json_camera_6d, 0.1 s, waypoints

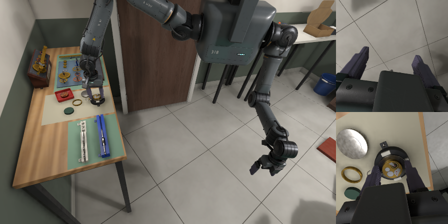R -404 -93 1001, -8 70 71, 98 -6 17, 52. L 472 300 886, -9 70 71, -100 -7 -5, 94. Camera 1566, 9 -70 -71
{"right": {"position": [-0.404, -0.093, 1.001], "rotation": [-0.161, -0.715, 0.681, 0.983, -0.057, 0.172], "gripper": 0.052}, "left": {"position": [0.472, 0.300, 0.886], "rotation": [-0.012, 0.710, -0.704, -0.996, -0.070, -0.053], "gripper": 0.094}}

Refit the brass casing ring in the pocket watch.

{"right": {"position": [-0.403, -0.099, 0.995], "rotation": [-0.171, -0.714, 0.679, 0.982, -0.066, 0.178], "gripper": 0.052}, "left": {"position": [0.472, 0.300, 0.886], "rotation": [0.002, 0.711, -0.703, -0.996, -0.060, -0.064], "gripper": 0.094}}
